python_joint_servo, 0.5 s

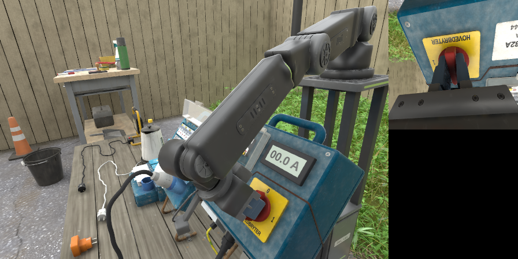R joints -17 95 21 15 106 15, 472 144 371, -69 4 -72, -1 -100 -5, 14. Camera 695 407 654, -38 -86 -35, -90 43 -7
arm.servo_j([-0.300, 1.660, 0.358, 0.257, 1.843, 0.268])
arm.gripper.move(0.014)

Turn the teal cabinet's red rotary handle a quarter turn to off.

arm.servo_j([-0.297, 1.667, 0.334, 0.264, 1.855, 0.263])
arm.gripper.move(0.028)
